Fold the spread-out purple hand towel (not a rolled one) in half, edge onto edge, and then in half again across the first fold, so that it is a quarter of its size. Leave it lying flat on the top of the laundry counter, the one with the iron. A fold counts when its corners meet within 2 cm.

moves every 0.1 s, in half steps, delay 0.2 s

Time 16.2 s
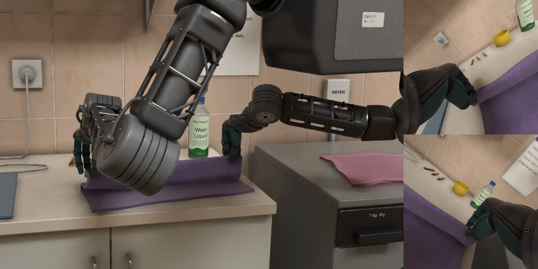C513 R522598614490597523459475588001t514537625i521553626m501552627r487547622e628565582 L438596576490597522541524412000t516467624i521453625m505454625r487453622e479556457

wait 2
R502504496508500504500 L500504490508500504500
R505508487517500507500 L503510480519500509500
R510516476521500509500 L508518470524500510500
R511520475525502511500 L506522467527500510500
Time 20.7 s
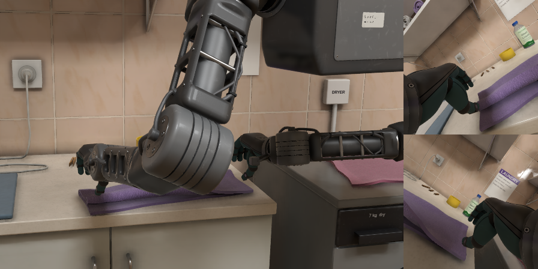C513 R529599595475581554466441573043t515518624i521576625m504576625r488577622e639566570 L444597558475580555531560426043t515482624i521424625m504424625r487424622e497547435

R535466546485500493500e534480530 L558482537482534506500
R540468552485498493500 L569482544485534506500
R544470555484498492500 L574486548485534506500
R543474553484500492500 L577492548482534506500
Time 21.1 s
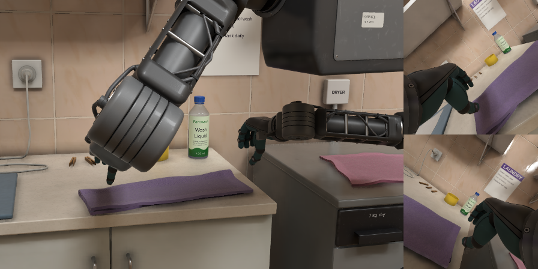C513 R534591602479587545463450579043t515518624i521576625m504576625r488577622e644563575 L453592564483585549512551415043t515482624i521424625m504424625r487424622e479539434

R538480546485500493500 L569494544482534506500
R535486542488500494500 L562498539483534504500
R535490539489500495500e532470531 L564500538483534504500
R538492539489500495500e533466533 L567502543482534506500
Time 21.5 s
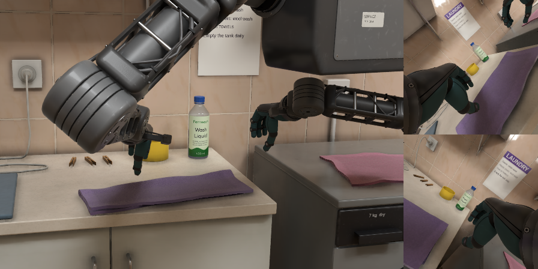C513 R544585614485593534460463584043t515518624i521576625m504576625r488577622e654556584 L470590575491591540484539409043t515482624i521424625m504424625r487424622e458534448

R539490541488498494500 L573502546483534504500
R539490541488498494500 L577504548483534504500
R538492539489500495500 L578506547483534504500
R538494539489500495500 L579504549483534504500e512546595
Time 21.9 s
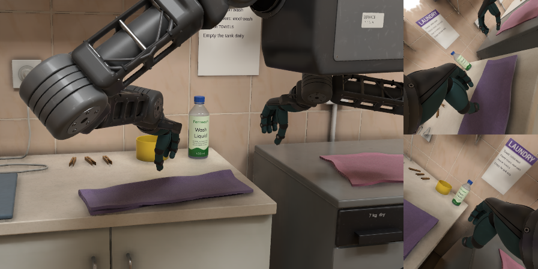C513 R552583622488596526458472586043t515518624i521576625m504576625r488577622e661548590 L485591584496595530461526412043t515482624i521424625m504424625r487424622e451538466

R533494536488500494500 L573506546483534504500e517540596
R528494532488500494500 L567506543483534504500
R523496525489500495500 L560506539483534507500
R520496520489498495500 L557508535485534506500
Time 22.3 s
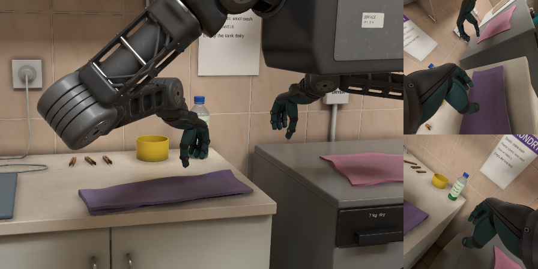C513 R560582630492598518457481588043t515518624i521576625m504576625r488577622e666540595 L501592594498598518439513422043t515482624i521424625m504424625r487424622e453546486

R516494518492498496500 L561516537486530505500
R512492516 L566526541486526505500
R512494513499500498500 L569538542486526505500
R513496511497500500500 L562546539486528505500
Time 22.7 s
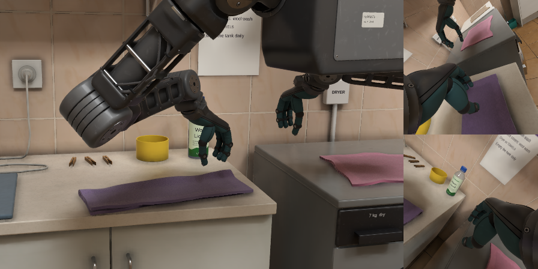C513 R563581634495599511456488589043t515518624i521576625m504576625r488577622e668537597 L513595601497600508423503436043t515482624i521424625m504424625r487424622e457549501

R507498507497500500500 L544542527488524504500
R502500503 L523532515492516503500
R500500500 L508518504496508501500
hold
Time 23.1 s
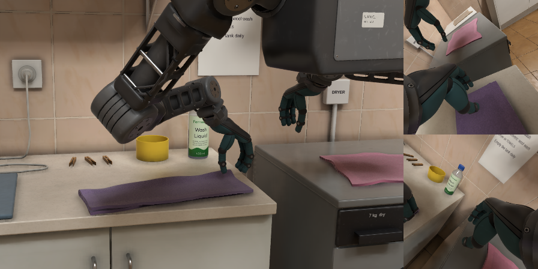C513 R566580637496599510456490589043t515518624i521576625m504576625r488577622e670534598 L526604609494600498411494454043t515482624i521424625m504424625r487424622e468551521

hold
hold
L490498507508498501500
L480496517515498504500
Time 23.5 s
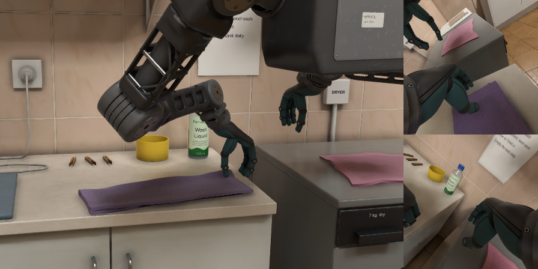C513 R566580637496599510456490589043t515518624i521576625m504576625r488577622e670534598 L526606609494600497410493456043t515482624i521424625m504424625r487424622e468551522

L469496525523498505500
L463494531531496505500
L465496530533496506500
L471498525535496507500
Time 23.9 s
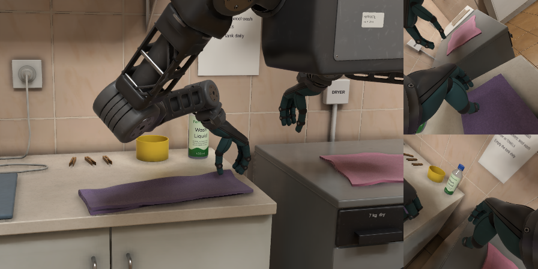C513 R566580637496599510456490589043t515518624i521576625m504576625r488577622e670534598 L521605614491599510411496454043t515482624i521424625m504424625r487424622e467551519

L480500520533496506500
L484502516528496505500
L490512514518498504500
L493520515
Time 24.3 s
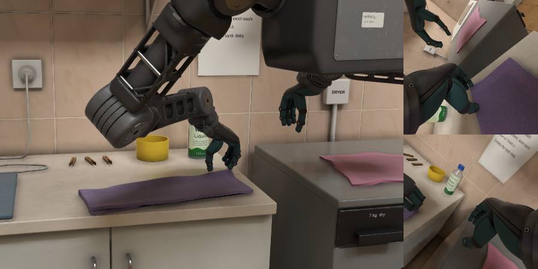C513 R566580637496599510456490589043t515518624i521576625m504576625r488577622e670534598 L515604619486593533413504451043t515482624i521424625m504424625r487424622e464552513

L493522515
L493518515
L495514513
L495512513
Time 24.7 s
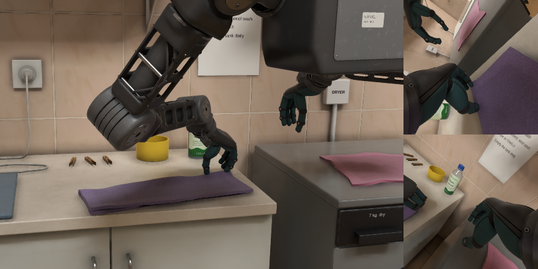C513 R566580637496599510456490589043t515518624i521576625m504576625r488577622e670534598 L513608623484591538413505451043t515482624i521424625m504424625r487424622e465553512

L495508511
L496506508
hold
hold
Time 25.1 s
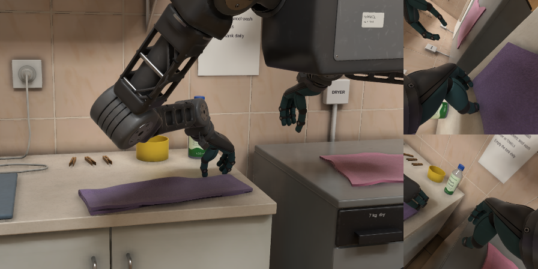C513 R566580637496599510456490589043t515518624i521576625m504576625r488577622e670534598 L512610625484591538413505451043t515482624i521424625m504424625r487424622e466552514

hold
L500490500496500498500
L500480497492500499500
L504474492483502497500
L513478483474504494500
